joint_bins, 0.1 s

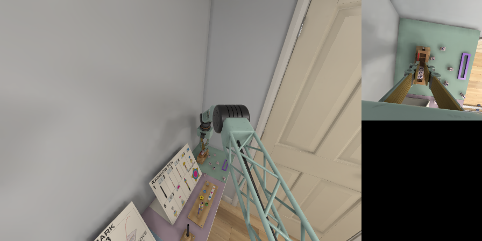R joints -33 67 53 -4 55 35, 939 567 106, 10 0 -99, 1 -100 1, 17. Torso joints 163. Base. Camera 57 260 863, 75 49 -45, 54 -84 0

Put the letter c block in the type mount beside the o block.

128 129 127 128 128 128 0 128 128 128 128
